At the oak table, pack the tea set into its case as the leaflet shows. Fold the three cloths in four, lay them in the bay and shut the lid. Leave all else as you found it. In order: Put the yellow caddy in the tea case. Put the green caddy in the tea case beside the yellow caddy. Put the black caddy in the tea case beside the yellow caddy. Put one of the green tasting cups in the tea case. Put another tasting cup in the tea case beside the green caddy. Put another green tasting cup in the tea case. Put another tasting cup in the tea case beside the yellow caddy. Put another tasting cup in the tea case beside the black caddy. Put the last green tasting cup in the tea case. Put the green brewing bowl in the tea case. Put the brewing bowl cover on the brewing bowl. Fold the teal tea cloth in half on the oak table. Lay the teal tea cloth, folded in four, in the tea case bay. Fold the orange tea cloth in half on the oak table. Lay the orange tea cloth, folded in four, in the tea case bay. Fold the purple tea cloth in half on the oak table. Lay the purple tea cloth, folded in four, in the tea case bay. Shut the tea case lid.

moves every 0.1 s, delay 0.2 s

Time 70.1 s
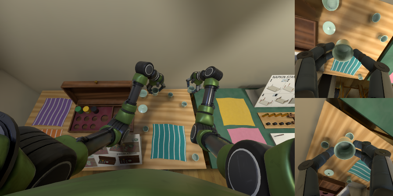C560 R586681375500600500560500420038t500473645i512528647m488528646e572646280 L516665360500600501598499519039t500527645i512472647m488472646e467645284 E503560

R490457485500494500500 L447472508500488501500
R490458485500494501500 L447472508500488501500
R490458486499494501500 L448472508500488500500
R491458486499494500500 L448472509500489500500
R491458486500494500500 L449473509500489500500
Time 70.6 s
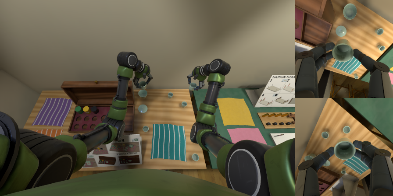C560 R582663369500600501567501426038t500473645i512528646m488528646e572645281 L494652363500600500593500538039t500527645i512472647m488472646e461645287 E503560

R492463487500495500500 L454476507500490501500
R493470489500496500500 L462480505500492501500
R495478492 L473485503500494501500
R497485494499498500500 L482489502500496500500
R498492496 L490494501
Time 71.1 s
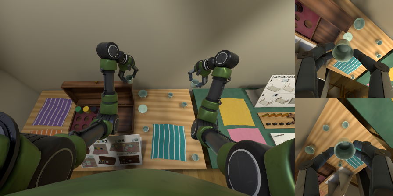C560 R579647364500600501573500431038t500473645i512528646m488528646e573643284 L475641367500600500586500551039t500527645i512472647m488472646e454642293 E503560

R499496498
L499499499i500507498
hold
hold
hold
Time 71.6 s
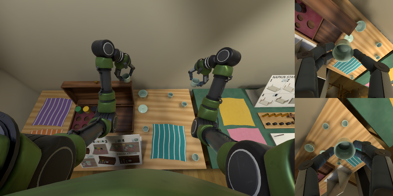C560 R579644363500600500574500432038t500473645i512528647m488528646e573642286 L471639368500600500584500554039t500527645i512472646m488472646e452642294 E503560

hold
hold
L500500498
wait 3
B500501500
B499505499
R500499499 B498513498
B496522497
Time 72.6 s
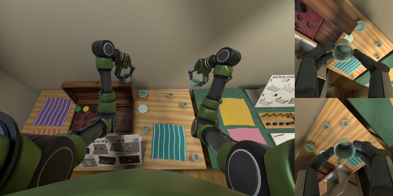C560 R579644363500600500574500432038t500473645i512528646m488528646e573642286 L471639367500600500584500554039t500527645i512472646m488472646e452642294 E503560

R496498498 B494532495
B492540494
B491548492
B491554492
B490559490
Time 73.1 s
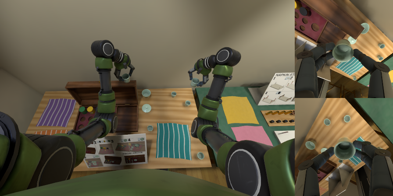C560 R578645363500600500574500432038t500473645i512528646m488528646e571642286 L470639367500600500584500554039t500527645i512472646m488472646e450642294 E503560

B489563490
B488566489
B488568489
B488568489
B488567490
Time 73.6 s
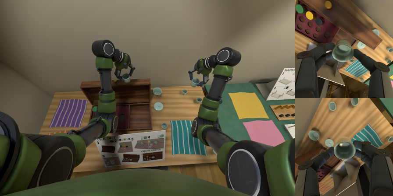C560 R579645363500600500574500432038t500473645i512528646m488528646e572642286 L471639367500600500584500554039t500527645i512472646m488472646e452642294 E503560

B489565490
B490562490
B490557491
B491551492
L502499499 B492544493
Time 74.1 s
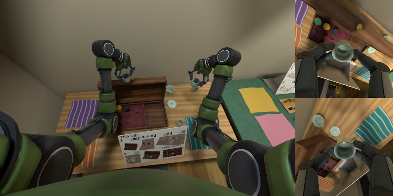C560 R579644363500600500574500432038t500473645i512528646m488528646e574642287 L471639368500600500584500554039t500527645i512472646m488472646e453642295 E503560

B493537494
B494528496
B496519497
B499510498
hold
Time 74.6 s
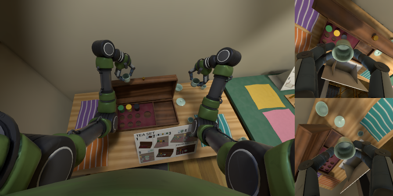C560 R579644363500600500574499432038t500473645i512528646m488528646e575642286 L472640368501600500584500554039t500527645i512472646m488472646e454642294 E503560

hold
hold
hold
hold
Rt500507499i500492498
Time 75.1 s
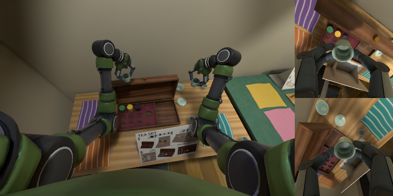C560 R579645363500600500574500432038t500473645i512528646m488528646e572642286 L471640368500600500584500554039t500527645i512472646m488472646e452642294 E503560

Lt500493499
hold
hold
hold
hold
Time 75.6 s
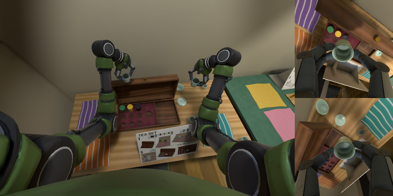C560 R579644363500600500574500432039t500472645i512527646m488528646e573642286 L471639368500600500584500554039t500528645i512472646m488472646e453642294 E503560

L499500497
L500507493500502500500
L502516486500504500500
L504528478500508500500
L506538470500510500500
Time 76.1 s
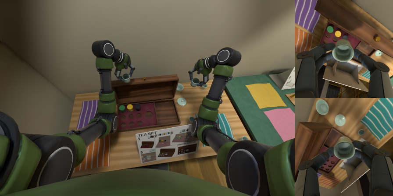C560 R579644363500600500574500432039t500472645i512527646m488527646e573642286 L471640367500600500585500553039t500528645i512473646m488472646e452642293 E503560

L506543466500512500500
L506545464500512500500
L506545465500512500500
L507545465500512500500
L507545465500512500500
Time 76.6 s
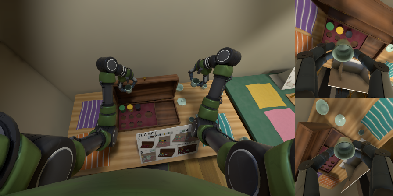C560 R579644363500600500574500432039t500472645i512527646m488527646e573642286 L474656355500600500592500540039t500528645i512473646m488472646e452650277 E503560

L508545466500511499500
L511546468500508499500
L514546470500505500500
L516547472500502500500
L518547473
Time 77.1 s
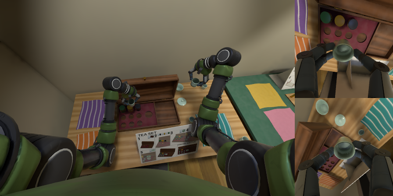C560 R579644363500600500574500432039t500472645i512527646m488527646e573642286 L477677341500600500597500524039t500528645i512473646m488472646e451654257 E503560

L519547474
L518547475
L515549476
L511549478
Rt500509498i500494498m500494499 L506545483
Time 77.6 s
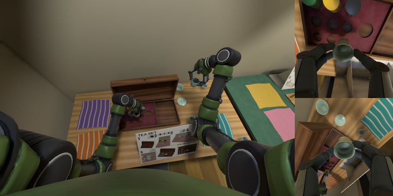C560 R579644363500600500574500432039t500472645i512527646m488527646e573642287 L485698329500600500598500522039t500528645i512473646m488472646e449655242 E503560

L503538489
L501528495
L500519498
L499510499
hold
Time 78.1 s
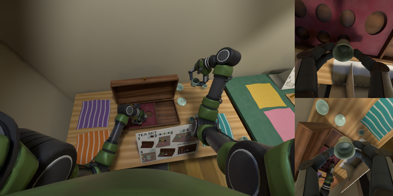C560 R579644363500600500574500432039t500472645i512527646m488528646e573642287 L489717323500600500597500522039t500528645i512473646m488472646e447654237 E503560

hold
L500499499
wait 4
L500499500
hold
hold
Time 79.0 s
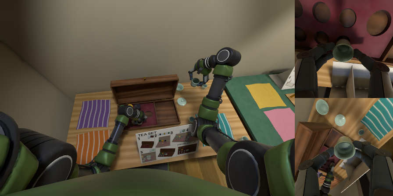C560 R579644363500600500574500432039t500472645i512528646m488528647e573642287 L489719323500600500597500522039t500528645i512473646m488472646e447654237 E503560

hold
L500502499
L499504499
L499508500
L498510500
L499512500
L499513500
L500511500
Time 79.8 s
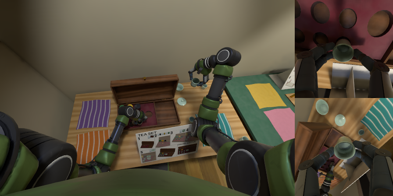C560 R579644363500600500574500432039t500472645i512528646m488528647e573642287 L489722324500600500597500522039t500528645i512473646m488472646e447654237 E503560

L500509499
L500506499
L499504499
L499502499
hold
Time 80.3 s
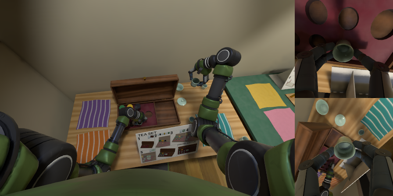C560 R579644363500600500574500432039t500472645i512528646m488528647e573642287 L489727324500600500597500522039t500528645i512473646m488472646e447654238 E503560

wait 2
Lt500496499i500503499m500503499
Lt500499500i500501500m500501500
Lt500502500i500498500m500498500
Lt500503500i500497500m500497500
Lt500504500i500496500m500496500
Lt500506500i500495500m500495500
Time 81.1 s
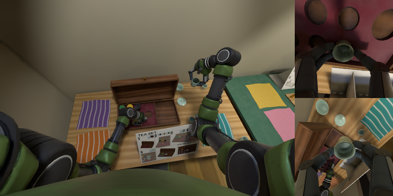C560 R579644363500600500574500432039t500472645i512528646m488528647e573642287 L488727324500600500597500522042t500530646i512471646m488471646e447654238 E503560

hold
Lt500503500
hold
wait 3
R491502498500498500500 L500489499
R481505498500496500500 L500478500
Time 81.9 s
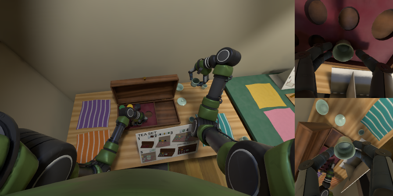C560 R579644363500600500574500432039t500472645i512528646m488528647e573642287 L488727324500600500597500522053t500535645i512466646m488466646e447654238 E503560

R468510497500493500500 L499462503
R458514496500491500500 L498451507
R453516495500490500500 L495444511
R451516495500489500500 L490444515500498500500
R451516495500489500500 L480449516500494500500
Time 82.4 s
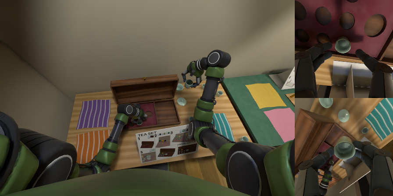C560 R567648363500600500579500439039t500472645i512528646m488528647e569644285 L488714325500600500598500522053t500535645i512466646m488466646e447654238 E503560

R451516495501489500500 L469454515500491500500
R451517495501489501500 L461458514500489501500
R451516495501489501500 L458460513500488501500
R451516495500489501500 L458461513500487501500
R452517495500489500500 L458461514500487500500
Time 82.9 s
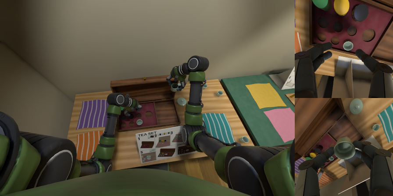C560 R546656361500600500588500453039t500472645i512528646m488528647e561647280 L477692332500600501594499533053t500535645i512466646m488466646e449655242 E503560

R452517495500489500500 L458461514500487500500
R453517494500489500500 L458461515500488500500t500501500i500498500m500499500
R454519492500488501500 L461461519499488501500
R455521489500488501500 L464461525500489501500t500502500m500498500
R456522486500487501500 L468462530500490501500
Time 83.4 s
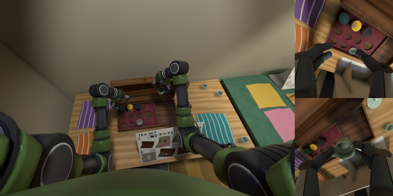C560 R525664359501600500595499469039t500472645i512528646m488528647e555647278 L458675339501600501586499551053t500536645i512465646m488465646e450655249 E503560

R457523485500487500500 L470462534500491501500t500503500i500498500m500497500
R458523484500487500500 L471462535500491500500t500502500
R458524484500487500500 L472462536500491500500t500503500i500497500m500497500
R458524484500486501500 L472462535500491500500
R458524484501486501500 L473463534500491501500t500502500i500497500
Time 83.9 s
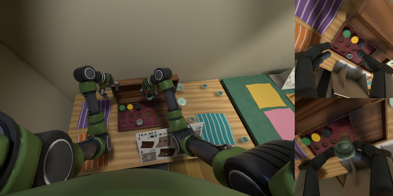C560 R505674353501600500599499488039t500472645i512528646m488528647e549648275 L444659353501600500578500563059t500538645i512463646m488463646e446652269 E503560

R458523484501486501500 L476467530500492501500
R458523484500487501500 L481473525500493501500t500501500m500499500
R458523484500487501500i500494500 L486480518501495500500
R458523484500487501500 L491486511501497500500
R458523484500486500500 L496492505
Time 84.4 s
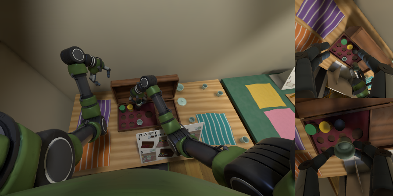C560 R486685346500600500600500509039t500472645i512528646m488528647e544648273 L433645367500600500569500572063t500540645i512461646m488461646e439644289 E503560

R459523484500484500500 L499496501
R460523484500483500500
R460522485500483501500
R461523485500483501500
R462525485500483501500
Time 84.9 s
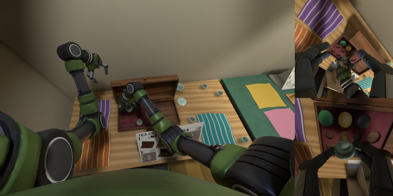C560 R468696340501600500595499532039t500472645i512528647m488528647e536645275 L431642369500600500568500573063t500541645i512460646m488461646e437642292 E503560

R470531487500486501500
R479537490501490501500
R490538494
R497534497
R500525499
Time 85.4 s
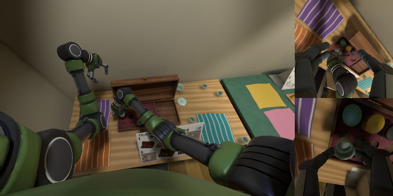C560 R454710334501600500586500552039t500472645i512528647m488528647e527640280 L431642369500600500568500573063t500541645i512460646m488461646e438642292 E503560

R501517500500500500500
R501508500
hold
hold
hold
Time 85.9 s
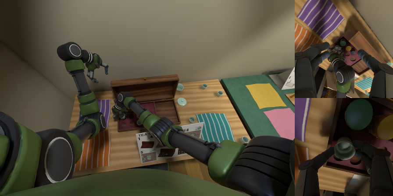C560 R453719334500600500585500552039t500472645i512528647m488528647e523637282 L431642369500600500568500573063t500541645i512460646m488461646e437642292 E503560

hold
hold
R502499499 L502498499
R503499499 L503498498
hold
L502499498
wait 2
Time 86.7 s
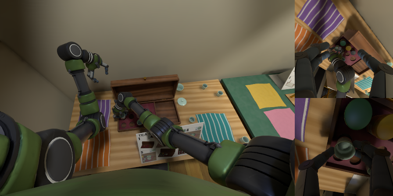C560 R454720334500600500585500552039t500472645i512528647m488528647e524637282 L432642369500600500568500573063t500541645i512460646m488461646e438642292 E503560

R501501499
R500504500
R500507500
R501510500
R501512499
R501512499
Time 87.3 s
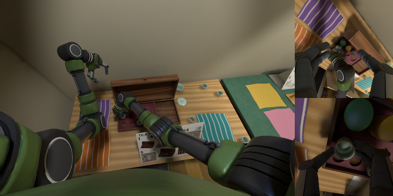C560 R453721335500600500585500552039t500472645i512528647m488528647e523636283 L432642369500600500568500573063t500541645i512460646m488461646e438642292 E503560

R501510499
R501508499
R501505499
R501503499
R501501499
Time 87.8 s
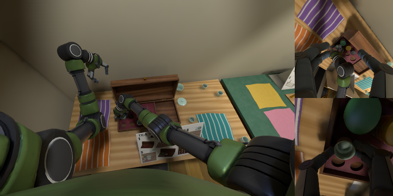C560 R454727335501600500585500552039t500472645i512528647m488528647e521634285 L432642369500600500568500573063t500541645i512460646m488461646e438642292 E503560

hold
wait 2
Rt500504499i500496499m500497499
Rt500499500i500499500m500499500
Rt500498500i500502500m500502500
Rt500497500i500503500m500503500
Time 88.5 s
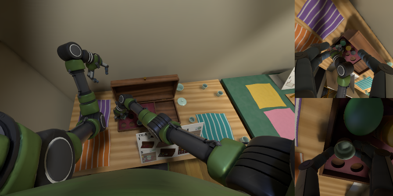C560 R454727335500600500585500552039t500472645i512528647m488528647e520633286 L432642369500600500568500573063t500541645i512460646m488461646e438642292 E503560

Rt500496500i500504500m500504500
Rt500494500i500504500m500505500
Rt500493500m500503500
Rt500492501m500501500
Rt500492501
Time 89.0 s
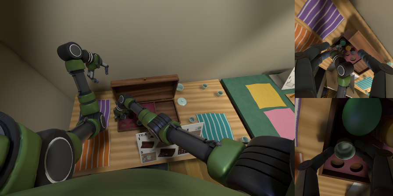C560 R454727335501600500585499552046t500470645i512532647m488533647e520633286 L432642369500600500568500573063t500541645i512460646m488461646e438642292 E503560

Rt500492501
Rt500492501
Rt500492501
Rt500492500
Rt500492500
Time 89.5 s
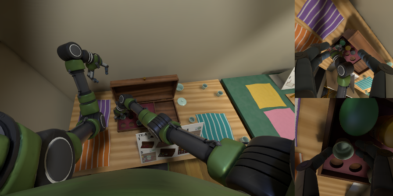C560 R454727335501600500585499552049t500467645i512533647m488534647e520633286 L432642369500600500568500573063t500541645i512460646m488461646e437642292 E503560

Rt500492500
Rt500492500
hold
hold
hold
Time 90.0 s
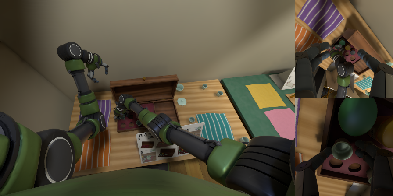C560 R454727335501600500585499552052t500465645i512533647m488534647e520633286 L432642369500600500568500573063t500541645i512460646m488461646e437642292 E503560

hold
Rt500495501
hold
Rt500496501
hold
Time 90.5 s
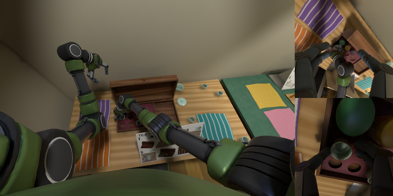C560 R454727335501600500585499552053t500463645i512533647m488534647e520633286 L432642369500600500568500573063t500541645i512460646m488461646e437642292 E503560

Rt500497501
Rt500498500
hold
Rt500499500
hold
R500497498t500499500
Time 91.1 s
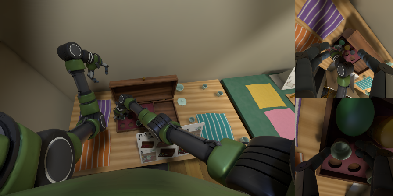C560 R454727335501600500585499552053t500463646i512533647m488534647e520633286 L432642369500600500568500573063t500541645i512460646m488461646e438642292 E503560

R500495498t500500499
R499494498
R499493498t500501500
R499491497t500502500
R500488498
R501484498
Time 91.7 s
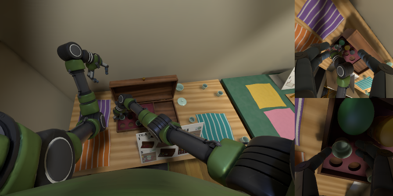C560 R453726335500600500585500552053t500463645i512533647m488534647e521634285 L432642369500600500568500573063t500541645i512460646m488461646e438642292 E503560

R502480499
R503475499
R507468502500502500500
R515459504500505500500
R525453508500509500500
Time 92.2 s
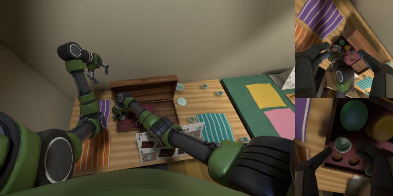C560 R453719334500600500585500552052t500465645i512533647m488534647e523637282 L432642369500600500568500573063t500541645i512460646m488461646e438642292 E503560

R535454510500514500500
R542457512500517500500
R545459513500519500500
R546460514500519500500
R547463515499518500500
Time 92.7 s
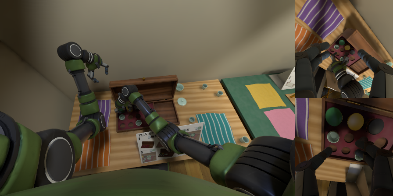C560 R464700338500600500592500539052t500465645i512533647m488534647e533644277 L432642369500600500568500573063t500541645i512460646m488461646e438642292 E503560

R549466515499517500500
R550468516500516500500
R551470516500516499500
R552471516500516499500
R552471516500516499500
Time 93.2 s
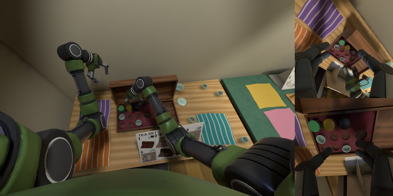C560 R484684345499600500599501512052t500465645i512533647m488534647e543647274 L432642369500600500568500573063t500541645i512460646m488461646e437642292 E503560

R552471516500516500500
R552471516500516500500
R552471516500516500500
R552471515500516499500m500501500
R553473513500515499500
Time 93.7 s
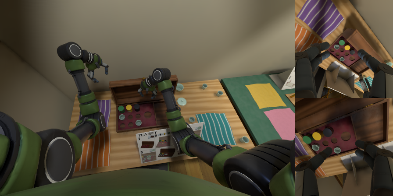C560 R507671353499600500599501488052t500465645i512533647m488534647e550648275 L431642369500600500568500573063t500541645i512460646m488461646e437642292 E503560

R555476511500515499500t500499500i500502500m500502500
R557479507500514499500
R559482505500514500500t500498500i500503500m500502500
R559483503500513500500t500498500
R560484503500513500500t500497500i500503500m500503500
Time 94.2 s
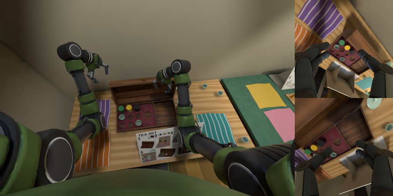C560 R530660359500600500594500465053t500464645i512534647m488535647e556647278 L431642369500600500568500573063t500541645i512460646m488461646e437642292 E503560

R559484503500513499500m500502500
R559484503500514499500t500497500i500503500m500503500
R559483503500514499500
R556484503500513499500t500498500m500502500
R548487502500511499500
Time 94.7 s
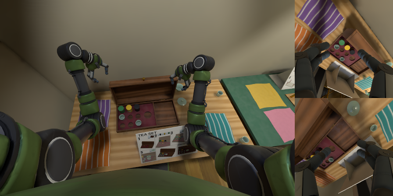C560 R556653361499600500584501446059t500461645i512538647m488537647e564646281 L431642369500600500568500573063t500541645i512460646m488461646e437642292 E503560

R537490501500508500500t500499500i500501500m500501500
R526492500500506500500m500501500
R516495500
R508497500500502499500
hold
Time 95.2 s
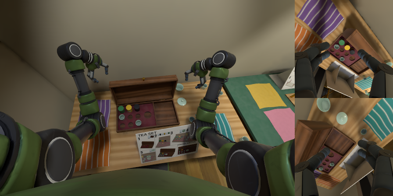C560 R576648363499600500575501434063t500459645i512539647m488539647e572644284 L431642369500600500568500573063t500541645i512460646m488461646e437642292 E503560

hold
hold
R500499498
hold
B501496498
B504489495
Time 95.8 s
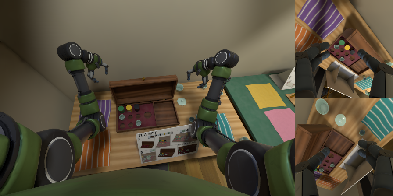C560 R578647363500600500574500432063t500459645i512539647m488539647e573643285 L431642369500600500568500573063t500541645i512460646m488461646e437642292 E503560

B508480490
B511471486
B514462482
B517455479
B519449475
